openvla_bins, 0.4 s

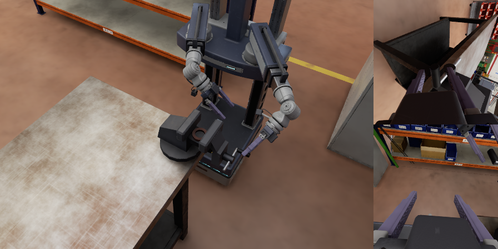R 181 -62 1358, 67 71 22, -52 66 -54, 76. L 239 114 1213, -68 71 20, -34 -5 -94, 44. Camera 1088, 0 -63 -78

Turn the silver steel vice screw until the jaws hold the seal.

128 128 128 128 128 128 242 123 134 129 135 130 123 48
